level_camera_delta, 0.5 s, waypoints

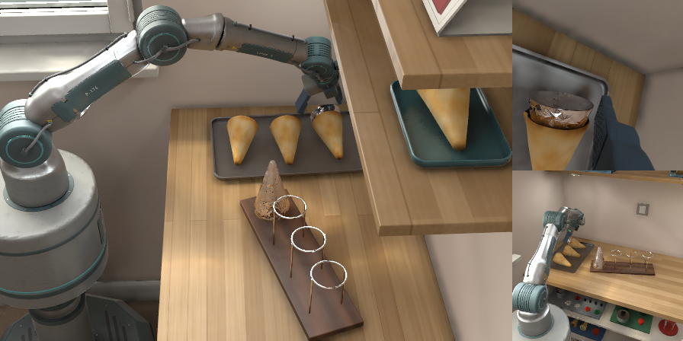R 216 1185 1642, 29 84 47, 93 -35 5, 90. Base. Camera 1291, 0 66 75, 100 0 0

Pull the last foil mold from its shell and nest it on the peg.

R510532516525492500500 B500500500
